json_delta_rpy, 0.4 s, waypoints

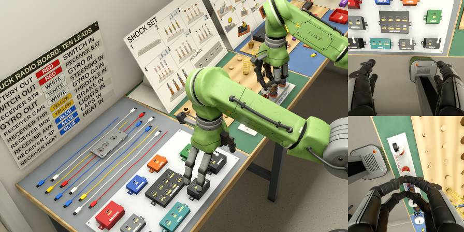R 516 -98 114, 0 0 -100, 97 -26 0, 1, tips 18 -8 146, 18 9 146, -18 5 145, -18 -5 145. L 471 311 152, 0 0 -100, 0 -100 0, 126, tips 18 74 147, 18 -74 147, -18 -74 147, -18 74 147. Base. Camera 117 815 910, 49 -54 -69, -79 -61 -8

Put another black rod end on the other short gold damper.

{"right": {"position": {"x": -7.6, "y": 4.4, "z": -0.7}, "rotation": {"roll": 0.0, "pitch": 0.0, "yaw": -28.8}, "thumb": {"thumb_x": 0.1, "thumb_y": 21.3, "thumb_z": -12.0}, "index": {"index_x": 0.0, "index_y": -30.1, "index_z": -18.1}, "middle": {"middle_x": 0.0, "middle_y": -27.3, "middle_z": -18.2}, "ring": {"ring_x": 0.0, "ring_y": 27.7, "ring_z": -18.6}}, "left": {"position": {"x": 0.1, "y": 0.1, "z": -0.1}}, "base": {"forward": 0.0, "left": 0.1, "turn_left": 0.0}}
